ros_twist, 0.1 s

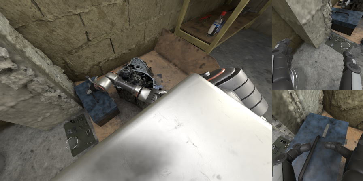R 672 -15 263, 68 36 -64, 46 -89 0, 29, tips 0 -24 129, 23 103 129, 0 22 131, -23 103 129. L 473 580 503, 59 -54 -60, -79 -55 -28, 126, tips 0 76 145, 23 -74 147, 0 -74 147, -23 -74 147. Base. Camera 105 -42 923, 42 -32 -85, -61 -79 0

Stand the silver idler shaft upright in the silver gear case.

right_twist: {linear: {x: 0.000, y: 0.000, z: 0.000}, angular: {x: 0.00, y: 0.00, z: 0.00}}
right_gripper: {position: 0.029}
right_thumb: {thumb_x: 0.000, thumb_y: 0.000, thumb_z: 0.000}
right_index: {index_x: 0.000, index_y: 0.000, index_z: 0.000}
right_middle: {middle_x: 0.000, middle_y: 0.000, middle_z: 0.000}
right_ring: {ring_x: 0.000, ring_y: 0.000, ring_z: 0.000}
left_twist: {linear: {x: 0.000, y: 0.000, z: 0.000}, angular: {x: 0.00, y: 0.00, z: 0.00}}
left_gripper: {position: 0.126}
left_thumb: {thumb_x: 0.000, thumb_y: 0.000, thumb_z: 0.000}
left_index: {index_x: 0.000, index_y: 0.000, index_z: 0.000}
left_middle: {middle_x: 0.000, middle_y: 0.000, middle_z: 0.000}
left_ring: {ring_x: 0.000, ring_y: 0.000, ring_z: 0.000}
cmd_vel: {linear: {x: 0.239, y: 0.000}, angular: {z: -0.01}}
